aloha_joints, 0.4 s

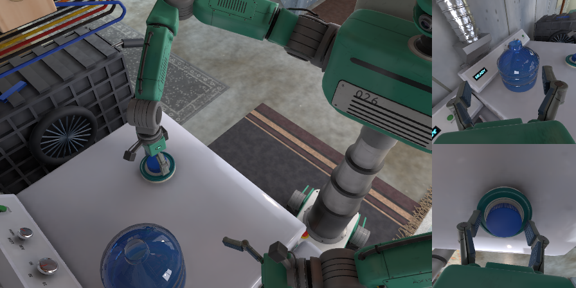R joints 130 66 25 103 -80 -60 -139, 444 -521 36, 0 0 -100, -27 -96 0, 80. L joints 116 -1 40 81 -57 23 8, 654 -133 224, 51 -82 -27, -85 -52 0, 116. Torso joints 418. Base. Camera 811 -36 872, -50 -36 -79, -58 81 0
[2.020, -0.021, 0.701, 1.409, -0.994, 0.404, 0.145, 1.00, 2.267, 1.156, 0.437, 1.801, -1.402, -1.054, -2.422, 0.69, 0.418, 0.000, 0.000, 0.000]

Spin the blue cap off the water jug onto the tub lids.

[2.019, -0.020, 0.700, 1.409, -0.995, 0.404, 0.145, 1.00, 2.390, 1.195, 0.462, 1.824, -1.377, -1.197, -2.433, 0.69, 0.418, 0.000, 0.000, 0.000]
